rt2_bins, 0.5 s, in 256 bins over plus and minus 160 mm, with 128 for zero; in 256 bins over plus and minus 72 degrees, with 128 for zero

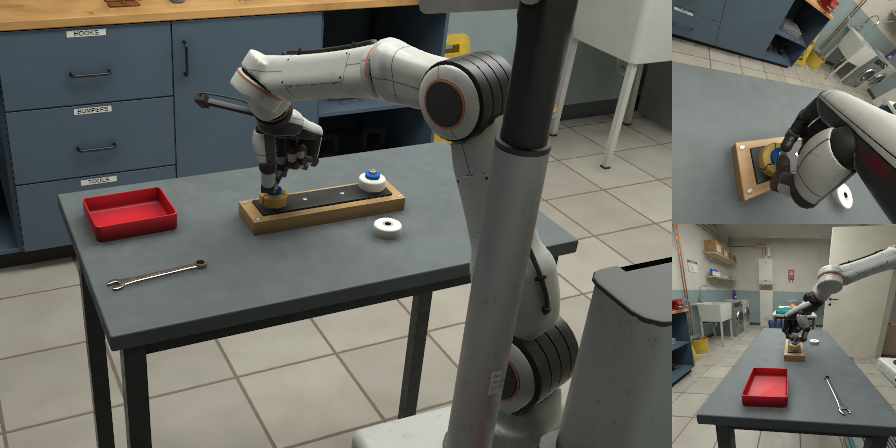R 683 129 70, -2 -1 -100, 78 -62 -1, 0, tips 24 51 154, 26 79 156, 9 61 93, -14 58 83, -30 58 75. Camera -655 621 791, 79 -37 -49, -39 -92 6

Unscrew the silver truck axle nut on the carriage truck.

0 130 128 128 128 128 191 255 128 129 128 128 128 128 128 130 126 128 130 127 127 129 126
